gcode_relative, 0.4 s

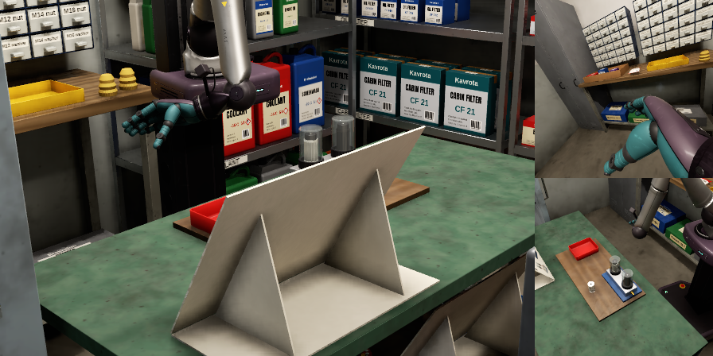R 304 -307 123, 6 -84 -54, -97 -18 18, 96, tips 15 -12 123, 21 106 124, 4 106 125, -13 107 122, -28 104 102. Base. Camera 1927 -962 629, -81 49 -34, 53 85 -3

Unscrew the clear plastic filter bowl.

G91 G1 X-0.3 Y-0.4 Z-33.8
